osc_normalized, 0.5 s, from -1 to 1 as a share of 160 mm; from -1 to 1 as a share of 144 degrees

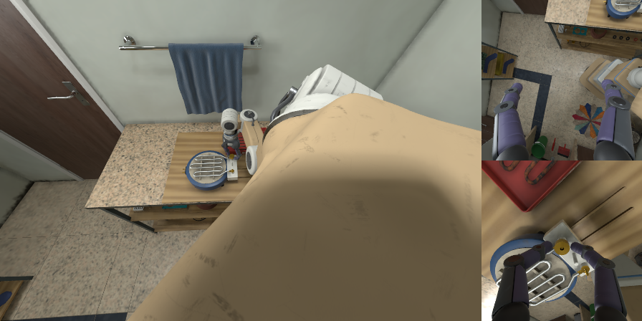R 323 -481 124, 0 -1 -100, -98 19 0, 29, tips 0 -23 146, 0 22 147. L 300 275 591, 38 -20 -90, -71 -69 -15, 126, tips 0 75 146, 0 -74 147. Base. Head -63 55. Camera 70 -65 787, 25 -51 -82, -89 -46 2

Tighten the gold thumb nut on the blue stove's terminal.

[-0.002, 0.002, 0.002, 0.000, 0.000, 0.000, 0.90, 0.000, 0.053, -0.012, 0.000, -0.072, -0.016, 0.001, 0.002, -0.001, 0.000, 0.000, 0.000, -1.00, 0.000, 0.000, 0.000, 0.000, 0.000, 0.000, 0.000, 0.000, 0.000, 0.000, 0.000]
